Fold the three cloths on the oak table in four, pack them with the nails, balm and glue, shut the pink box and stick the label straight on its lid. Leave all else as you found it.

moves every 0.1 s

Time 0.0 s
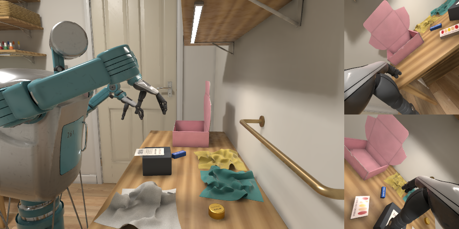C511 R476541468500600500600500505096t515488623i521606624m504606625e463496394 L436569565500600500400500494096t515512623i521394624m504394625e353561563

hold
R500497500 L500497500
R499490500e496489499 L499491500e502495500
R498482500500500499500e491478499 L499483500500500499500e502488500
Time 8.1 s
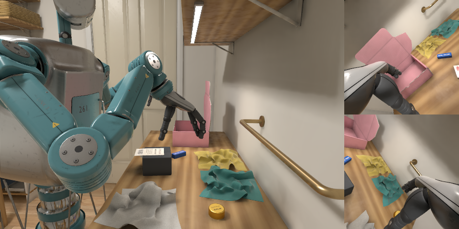C511 R506547397500600500596500528096t515488623i521606624m504606625e460540334 L480543539500600500400500506096t515512623i521394624m504394625e401539549

hold
hold
hold
hold
R501501500t500505501i500495501m500495500 L504501493500501500500t500496501i500505501m500505500
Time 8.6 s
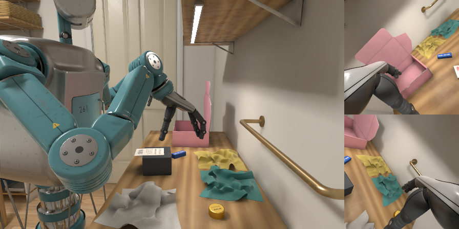C511 R506547397500600500596500528096t515488623i521605624m504606625e460540334 L481544538500600500400500506096t515512623i521395624m504394625e401539549

R503502500500501500500t500510501i500490501m500489500 L509502486500502500500t500490501i500510501m500511500
R505504500t500511501i500487501m500488500 L516503477500504500500t500489501i500513501m500512500
R506505501500502500500t500513500i500488500m500488500 L520505470500505500500t500487500i500512500m500512500
R506506501t500512500i500489500m500488500 L521506467500506500500t500488500i500511500m500512500
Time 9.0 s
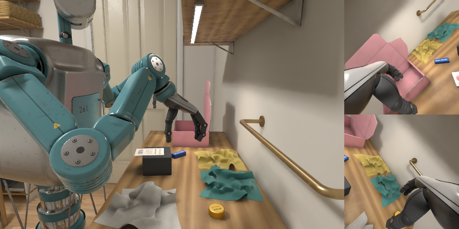C511 R508548397500600500596500526076t515501624i521591626m504593625e461540334 L487545530499600500401499511076t515499625i521409626m504407625e406536552

R506506500500502500500t500512500i500489500m500488500 L521506467500506499500t500488500i500511500m500512500
R507506500t500513500i500489500m500488500 L520506467500505499500t500488500i500511500m500512500
R507507501500502500500t500501500i500498500m500496500 L520507466499505499500t500489500i500510500m500510500
R507508501t500510499i500494499m500497499 L520508466499506499500t500491499i500505499m500503499
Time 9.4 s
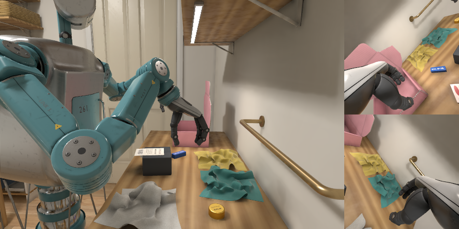C511 R511551397499600500597501524052t515513624i521580626m504580625e460541335 L496548514500600500402500520044t515483624i521424626m504423625e415528556

R506508501500502500500t499500500i500497500m500498500 L520508467499506500500t500501500i500502500m500501500
R505507500t500504500i500495500m500495500 L517507472499505500500t500499500i500501500m500502500e525457510
R505505500500501499500t500499500i500499500m500499500 L513506479500503499500t501489498i500509498m500505499e521469505
R504504500500501499500t501516497i500490498m500496499 L511505483499503499500t500499500i500501500m500502500e518500497
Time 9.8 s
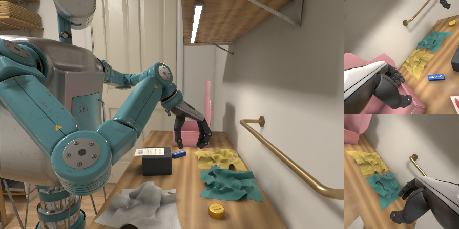C511 R513554397500600500598500522043t515518624i521575625m504576625e460542336 L502551504499600501403499526033t516476623i521430624m504426624e426512560

R505506501t500501500i500499500m500498500 L513506478499503499500t500502500e523530488
R507508501500502500500t500506500i500496500m500497500 L516508472499505500500
R507509500t500494501i500504501m500500501 L518510467500506500500
R507509500500502500500 L518511466500506500500
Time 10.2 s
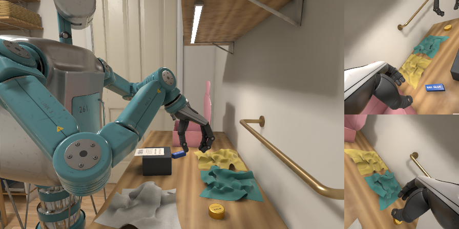C511 R516557397500600500598500520036t515522624i521572625m504574625e460543337 L509555491499600500406499533040t515481624i521426625m504426625e438527552

R507510501 L518511465500505499500
R508511501501502500500 L517510466500505499500
R508511500500502500500 L517511466500505499500
R508511500500502500500 L516512466500504500500
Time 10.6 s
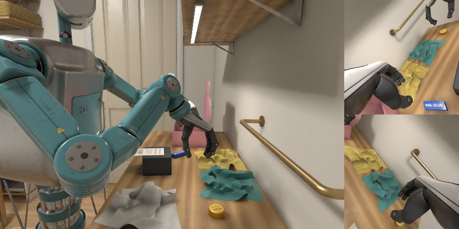C511 R519562398499600500599501517040t515519624i521574625m504574626e459544338 L517559477500600500408500540040t515481624i521426625m504426625e450537541

R508511501500502499500 L516513467500504500500
R508512501500503499500 L515514467500504500500
R508513501 L515515467500504499500
R508514500500502500500 L515515467500504499500
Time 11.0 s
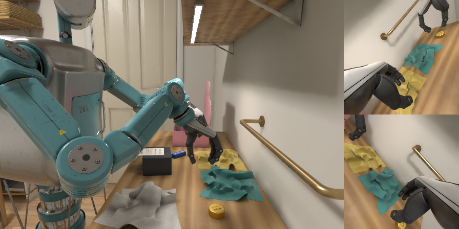C511 R523567398500600500599500514040t515519624i521574625m504574626e459545339 L523565463500600500411500545040t515481624i521426625m504426625e459542529

R508514500500502500500 L515516467500504499500
R508514500500502500500 L514516467499504500500
R508515500500502500500 L513517467499504500500
R509515501501502500500 L513517468500504499500
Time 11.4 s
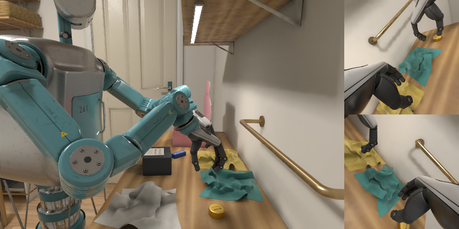C511 R526573398499600500599501511040t515519624i521574625m504574626e458547341 L529573449499600500414499550040t515481624i521426625m504426625e465546517

R508514501500502500500 L512516469500504499500
R507513500500502499500 L511515472500504500500
R506511500 L509512478500503500500
R504508500500501500500 L506509484500502499500
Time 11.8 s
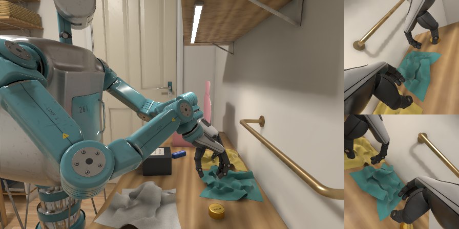C511 R529578398500600500600500508040t515519624i521574625m504574626e458548343 L533578439499600501416499555040t515481624i521426625m504426625e469547507

R503505501 L503506491
L501502496
hold
hold
R499503500t500503500i500498500m500499500 L500503499499501500500t500499500i500501500
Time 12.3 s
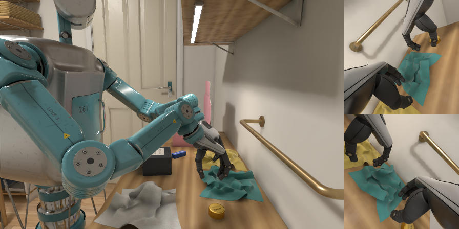C511 R530579398500600500600500508040t515519624i521574625m504574626e458548343 L534579436500600500417500555040t515481624i521426625m504426625e469547504

R499507500500500499500t500510499i500494499m500496499 L500507499499502500500t500492499i500505499m500502499
R499511499t500503500i500498500m500498500 L500511498500503500500t500499500i500502500m500502500
R500513499t500509498i500494499m500496499 L500514498500503499500t500495500i500504500m500502500
R500515500500500499500t500497500i500502500m500500501 L500515498499504499500t501487497i500509498m500505499
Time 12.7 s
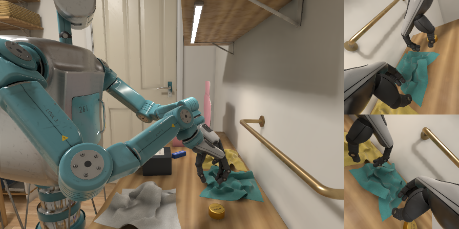C511 R530583398501600500600499508030t515526624i521569625m504571625e456550343 L534583436501600500419501558034t515477624i521429625m504428625e468548504

R499515500t500496501m500501500 L499515499499504499500t500499500i500501500m500501500
R499515500501500499500 L500515499499503499500t499505501i500495501m500499501
R500515500 L500515500500502500500
R500514500 L500514500500502500500
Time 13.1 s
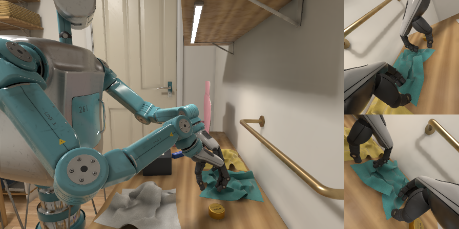C511 R529590398502600501600498508035t515522624i521572625m504572625e454552343 L534590435501600499422502562033t515477624i521429625m504428625e466550504

R500512500 L500512500
R500509500e499500499 L500509500
R500506500 L500506500
R500503500
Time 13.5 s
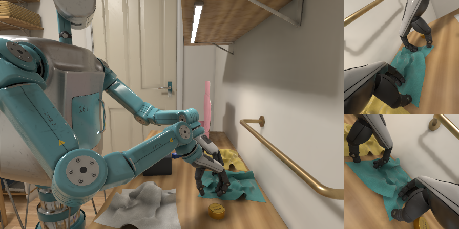C511 R530593398502600501600498508036t515522625i521572625m504572625e453553343 L534594435502600499422502563035t515478624i521428626m504428626e465551504

hold
Ri500500501
hold
Lt501501501
hold
hold
Ri500500499 Lt501501500
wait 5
Rt500502500i500499500m500498500 Lt501498500i500503500m500503500
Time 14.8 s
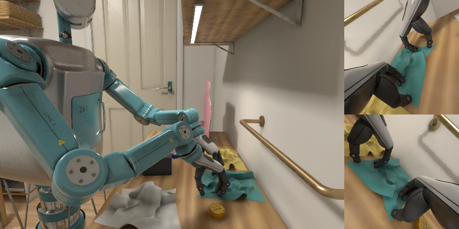C511 R529593398502600501600498508035t515522624i521572625m504572625e453553343 L534593435502600499422502563035t515478624i521428626m504428626e466551504

Rt500505500i500496500m500495500 Lt501495500i500506500m500505500
Li500506500m500506500
Rt500505500i500497500m500495500 Lt500495500i500506500m500506500
Rt500505500i500496500m500495500 Lt500495500i500506500m500506500
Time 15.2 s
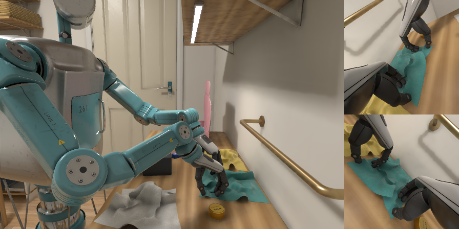C511 R529593398502600501600498508026t515526625i521568625m504566625e453553343 L534593435501600499422502563024t515475625i521436626m504435626e466551504

Rt500505500m500495500 Lt500495500i500506500m500506500
Rt500505500i500496500m500495500 Lt500494500i500506500m500506500
Rt500505500i500496500m500495500 Lt500494500i500506500m500506500
Rt500505500i500496500m500495500 Lt500493500i500507500m500506500
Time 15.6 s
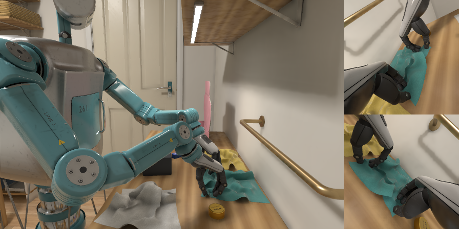C511 R529593398502600501600498508016t515531625i521564625m504561625e453553343 L534593435501600499422502563014t515471625i521442626m504442626e466551504

Rt500505500i500496500m500495500 Lt500492499i500507499m500506499
Rt500505500i500496500m500495500 Lt500492499i500507499m500506499
Rt500505500i500496500m500495500 Lt500492499i500506499m500505500
Rt500506500i500496500m500495500 Li500505499m500505500
